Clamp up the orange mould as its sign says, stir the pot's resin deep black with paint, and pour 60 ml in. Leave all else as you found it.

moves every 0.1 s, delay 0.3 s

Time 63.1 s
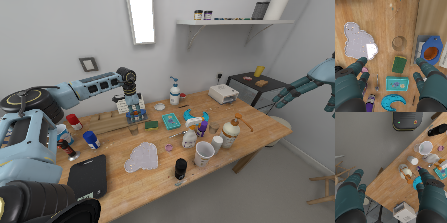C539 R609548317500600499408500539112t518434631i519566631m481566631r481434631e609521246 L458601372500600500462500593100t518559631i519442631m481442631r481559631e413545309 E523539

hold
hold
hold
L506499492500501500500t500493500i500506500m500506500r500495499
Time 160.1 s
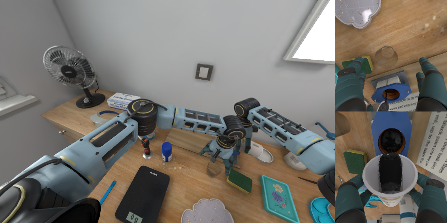C539 R598619334524596489539500592069t519456631i519541631m481539631r481458631e599560265 L560624315500600500429500571112t519566631i519434631m481434631r481566631e484557314 E523539

R498498499499500498500
hold
hold
hold
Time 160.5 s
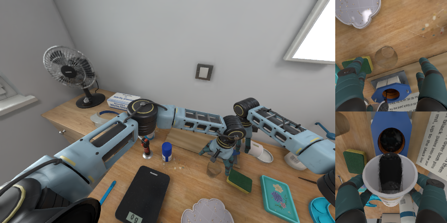C539 R598619334526596489539500592069t519456631i519541631m481539631r481458631e599560265 L560624315500600500429500571112t519566631i519434631m481434631r481566631e484557314 E523539

hold
hold
hold
hold
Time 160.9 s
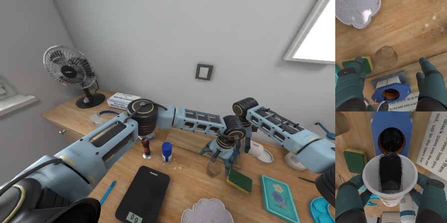C539 R598619334527596488539500592069t519456631i519541631m481539631r481458631e598560265 L560624315500600500429500571112t519566631i519434631m481434631r481566631e484557314 E523539

hold
hold
hold
hold
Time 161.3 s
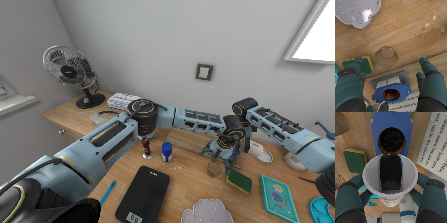C539 R598619334527596488539500592069t519456631i519541631m481539631r481458631e598560265 L560624315500600500429500571112t519566631i519434631m481434631r481566631e484557314 E523539

R498499499500500499500
hold
hold
hold
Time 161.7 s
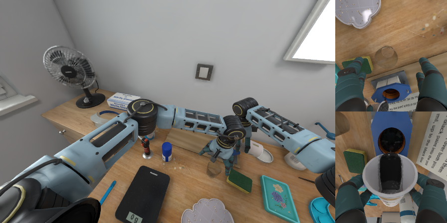C539 R598619334526596489539500592069t519456631i519541631m481539631r481458631e598560265 L560624315500600500429500571112t519566631i519434631m481434631r481566631e484557314 E523539

hold
hold
hold
hold
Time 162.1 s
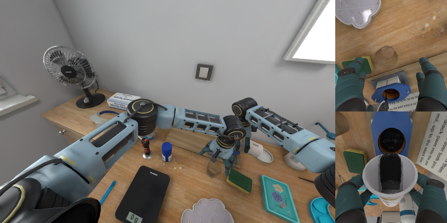C539 R598619334527596488539500592069t519456631i519541631m481539631r481458631e598560265 L560624315500600500429500571112t519566631i519434631m481434631r481566631e484557314 E523539

hold
hold
hold
hold
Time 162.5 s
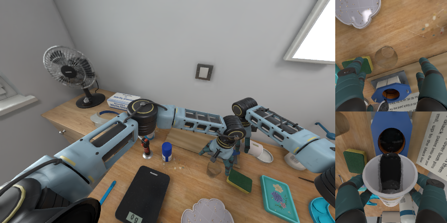C539 R598619334527596488539500592069t519456631i519541631m481539631r481458631e598560265 L560624315500600500429500571112t519566631i519434631m481434631r481566631e484557314 E523539

R499498499500500499500
hold
R498498499499500498500
hold
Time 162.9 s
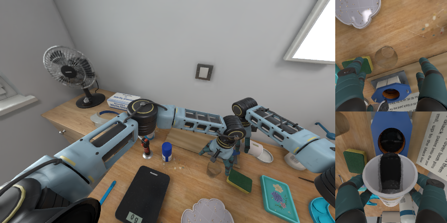C539 R598619334527596488539500592069t519456631i519541631m481539631r481458631e598560265 L560624315500600500429500571112t519566631i519434631m481434631r481566631e484557314 E523539

hold
hold
hold
hold
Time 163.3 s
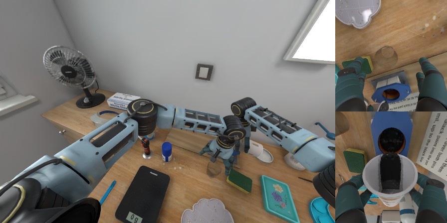C539 R598619334529595488539500592069t519456631i519541631m481539631r481458631e597560266 L560624315500600500429500571112t519566631i519434631m481434631r481566631e484557314 E523539

R500499499
hold
R500499498
hold
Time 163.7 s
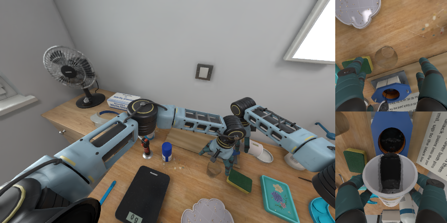C539 R598619334529595488539500592069t519456631i519541631m481539631r481458631e597560266 L560624315500600500429500571112t519566631i519434631m481434631r481566631e484557314 E523539

hold
hold
hold
hold
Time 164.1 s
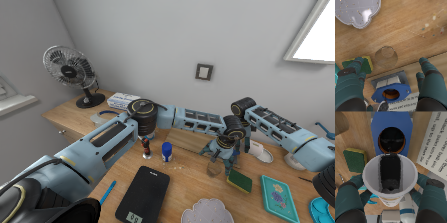C539 R598619334529595488539500592069t519456631i519541631m481539631r481458631e597560266 L560624315500600500429500571112t519566631i519434631m481434631r481566631e484557314 E523539

hold
hold
hold
hold
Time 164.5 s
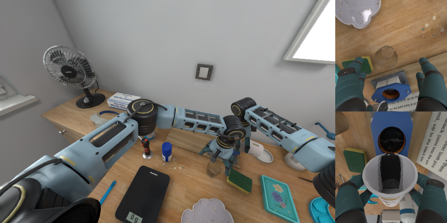C539 R598619334529595488539500592069t519456631i519541631m481539631r481458631e597560266 L560624315500600500429500571112t519566631i519434631m481434631r481566631e484557314 E523539

hold
R500500499501500503500
R502501498503500506500
R504503497505500510500
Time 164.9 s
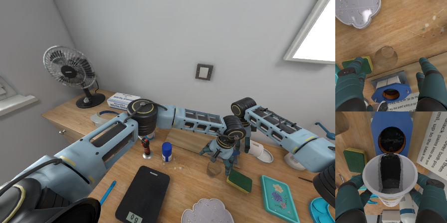C539 R598619334529595488539500592069t519456631i519541631m481539631r481458631e597560266 L560624315500600500429500571112t519566631i519434631m481434631r481566631e484557314 E523539

R505504496506500513500
R505501496506500515500
R505497496506500515500
R504495497506500514500
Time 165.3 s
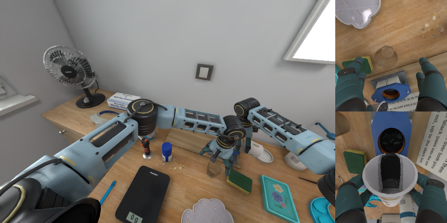C539 R599619334523597490539500592069t519456631i519541631m481539631r481458631e600561264 L560624315500600500429500571112t519566631i519434631m481434631r481566631e484557314 E523539

R503495497505500512500
R501497498504500508500
hold
hold
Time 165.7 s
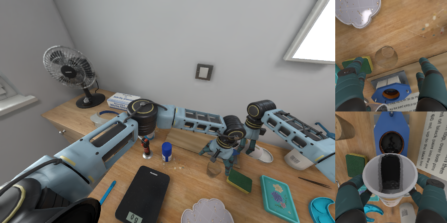C539 R600620333506600497539500592068t519456631i519541631m481539631r481458631e606562258 L560624315500600500429500571112t519566631i519434631m481434631r481566631e484557314 E523539

R499499499
hold
hold
hold
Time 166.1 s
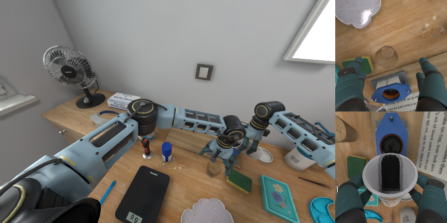C539 R601619333499600501538500592068t519456631i519541631m481539631r481458631e609563256 L560624315500600500429500571112t519566631i519434631m481434631r481566631e484557314 E523539

hold
hold
hold
hold
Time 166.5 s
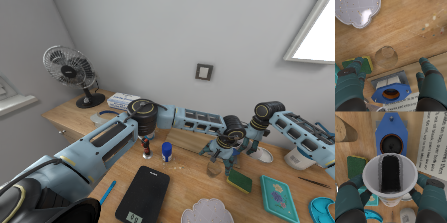C539 R601619333499600501539500592068t519456631i519541631m481539631r481458631e609563256 L560624315500600500429500571112t519566631i519434631m481434631r481566631e484557314 E523539

hold
hold
R501497498501500503500 L495498499
R503494497503500508500e506498495 L491496499
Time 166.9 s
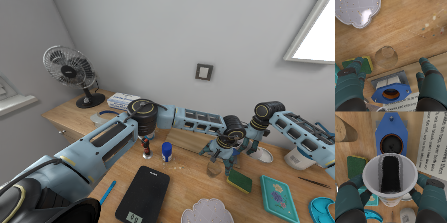C539 R601619333499600501539500592068t519456631i519541631m481539631r481458631e609563256 L560624315500600500429500571112t519566631i519434631m481434631r481566631e484557314 E523539

R506491496506500514500 L484492499
R507488495509500520500 L479489498
R508487495510500524500 L475487497
R508486495511500525500 L474486497
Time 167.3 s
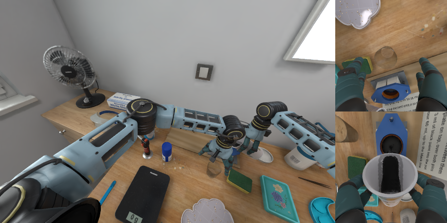C539 R601619333495600502539500592068t519456631i519541631m481539631r481458631e610563255 L559624314500600500429500571112t519566631i519434631m481434631r481566631e483556315 E523539

R508487496511500525500 L473486498
R507488496511500525500 L473486498
R506489496511500526500 L473487498
R505489496511500526500 L473487498
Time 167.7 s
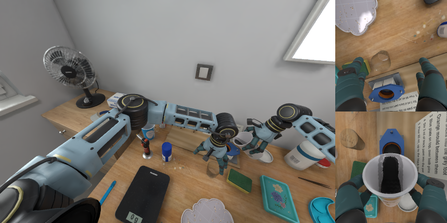C539 R604615332470594512538500592068t519456631i519541631m481539631r481458631e615565248 L551620314500600500429500571112t519566631i519434631m481434631r481566631e475554318 E523539

R504489497511500526500 L473487498e478489504
R503489497511500526500e497510500 L473486498e477489504
R501485498511500526500 L473486498
R498477499511500525500 L473485499
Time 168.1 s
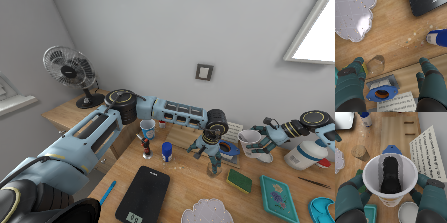C539 R606610331443578524538500592068t519456631i519541631m481539631r481458631e617569244 L543615313501600500429500571112t519566631i519434631m481434631r481566631e466551321 E523539

R492465502509500520500 L473487498
R486452505505500513500 L473487498
R481443507502500506500 L473487498
R479440507501500502500 L474487498
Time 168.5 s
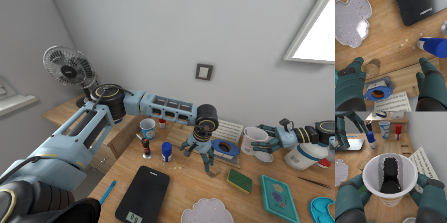C539 R606605331422553533538500592068t519456631i519541631m481539631r481458631e616572243 L534611313501600500429500571112t519566631i519434631m481434631r481566631e457547322 E523539

R478440507 L479489498
R478440507e501477507 L484492498
R479440507e499475510
R480443507
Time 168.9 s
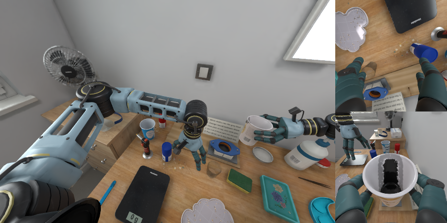C539 R601587333416543535539500592068t519456631i519541631m481539631r481458631e617570244 L525606312501600500429500571112t519566631i519434631m481434631r481566631e449545322 E523539

R483452506
R487465504 L499499499
R492480501
hold
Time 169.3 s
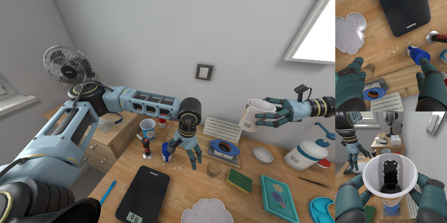C539 R594567336417543535538500592068t519456631i519541631m481539631r481458631e617562246 L521604312500600500429500571112t519566631i519434631m481434631r481566631e445545322 E523539

hold
R499499499
hold
hold
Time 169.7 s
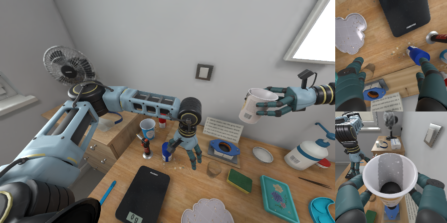C539 R591558337416542535539500592068t519456631i519541631m481539631r481458631e616558248 L521604312500600500429500571112t519566631i519434631m481434631r481566631e445545322 E523539

hold
hold
B499500498
B494499492
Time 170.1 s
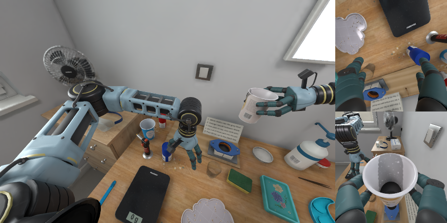C539 R591558338416542535538500592068t519456631i519541631m481539631r481458631e616558248 L521604312500600500429500571112t519566631i519434631m481434631r481566631e445544322 E523539

B487498481
B478496468
B471495457
B464494447
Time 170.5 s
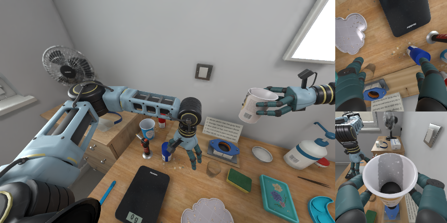C539 R591558337416542535538500592068t519456631i519541631m481539631r481458631e616558247 L521604312500600500429500571112t519566631i519434631m481434631r481566631e445544321 E523539

B458494439
B453494431
B450494426
B447494422
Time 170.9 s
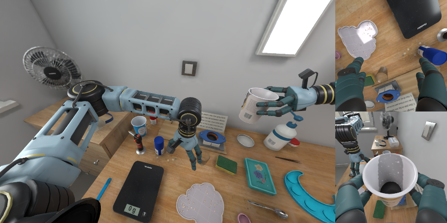C539 R591558337416542535538500592068t519456631i519541631m481539631r481458631e616558247 L521604311500600500429500571112t519566631i519434631m481434631r481566631e445544321 E523539

B446493420
B446493419
B447493421
B448494424
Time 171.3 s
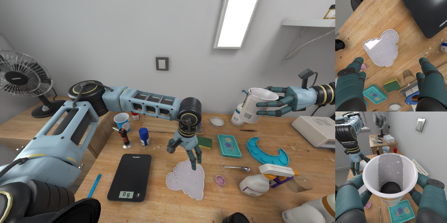C539 R591558337416542535538500592068t519456631i519541631m481539631r481458631e616558248 L521604312500600500429500571112t519566631i519434631m481434631r481566631e445544321 E523539

B452494430
B457494437
B463495445
B469496454
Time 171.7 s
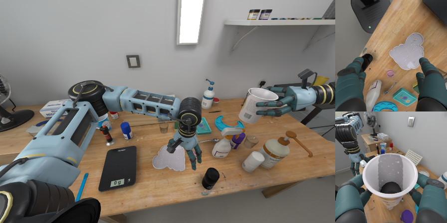C539 R591558338416542535538500592068t519456631i519541631m481539631r481458631e616558249 L521604312500600500429500571112t519566631i519434631m481434631r481566631e444545322 E523539

B477496465
B485497477
B492499488
hold
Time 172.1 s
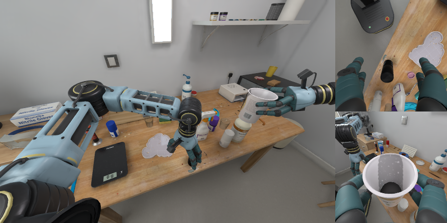C539 R591558338416542535539500592068t519456631i519541631m481539631r481458631e616559249 L521604313500600500429500571112t519566631i519434631m481434631r481566631e445545323 E523539

hold
hold
hold
hold
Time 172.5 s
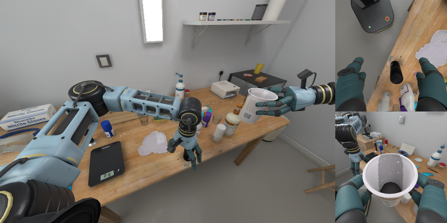C539 R591558338416542535539500592068t519456631i519541631m481539631r481458631e616558249 L521604313500600500429500571112t519566631i519434631m481434631r481566631e445545322 E523539

hold
hold
L499500500
hold
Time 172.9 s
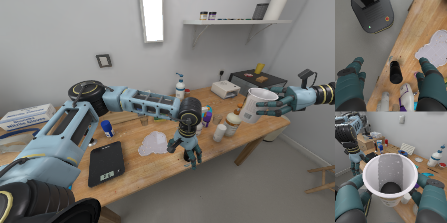C539 R591558337416542535539500592068t519456631i519541631m481539631r481458631e616558248 L521604312500600500429500571112t519566631i519434631m481434631r481566631e445544322 E523539

hold
hold
hold
hold
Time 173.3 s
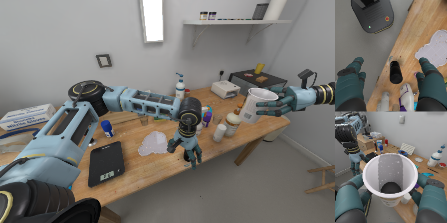C539 R591558338416542535538500592068t519456631i519541631m481539631r481458631e616558248 L521604312500600500429500571112t519566631i519434631m481434631r481566631e445545322 E523539

hold
hold
hold
hold
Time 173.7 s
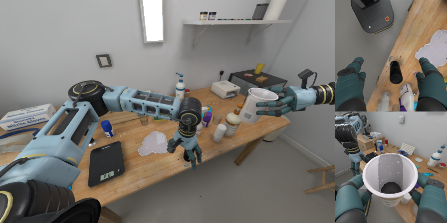C539 R591558338416542535538500592068t519456631i519541631m481539631r481458631e616558248 L521604312500600500429500571112t519566631i519434631m481434631r481566631e445545322 E523539

R496506500500504500500
R492514501500508500500
R487526503500516500500
R483536504500521500500
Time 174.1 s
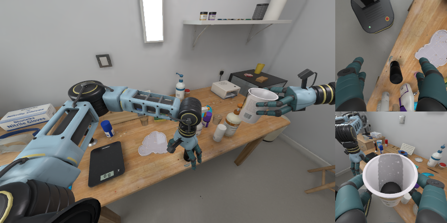C539 R591558338416542535538500592068t519456631i519541631m481539631r481458631e616558248 L521604312500600500429500571112t519566631i519434631m481434631r481566631e445545322 E523539

R479543505500525500500
R477546505500527500500
R476547506500528500500
R476547506500528500500e507507475
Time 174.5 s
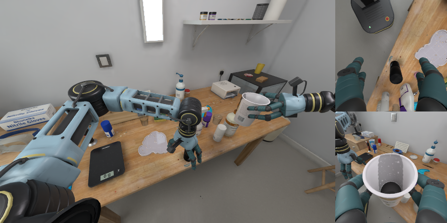C539 R588565339423543547552500585068t519456631i519541631m481539631r481458631e620565241 L521604312500600500429500571112t519566631i519434631m481434631r481566631e445545322 E523539

R476547506501528500500
R476547506501527500500
R475547505501527500500
R474546506501526500500
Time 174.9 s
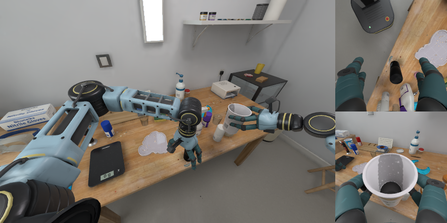C539 R581582343442543569577500564068t519456631i519541631m481539631r481458631e623571230 L521604312500600500429500571112t519566631i519434631m481434631r481566631e445545322 E523539

R474545507501527500500
R476544508502528500500
R479544508502527501500
R482546507502524501500e455551510
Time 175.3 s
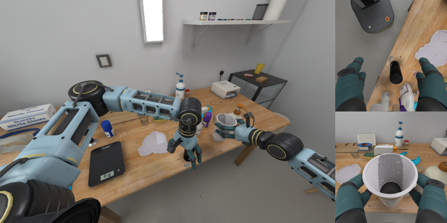C539 R573599345467544584593500536068t519456631i519541631m481539631r481458631e622576229 L521604312500600500429500571112t519566631i519434631m481434631r481566631e445545322 E523539

R488545504501517500500
R493543501
R497536499
R499528498
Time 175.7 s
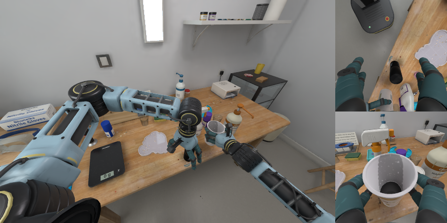C539 R566615348493542590600500507068t519456631i519541631m481539631r481458631e609596232 L521604312500600500429500571112t519566631i519434631m481434631r481566631e445545322 E523539

R500518499500501500500
R500510499
hold
R500501499
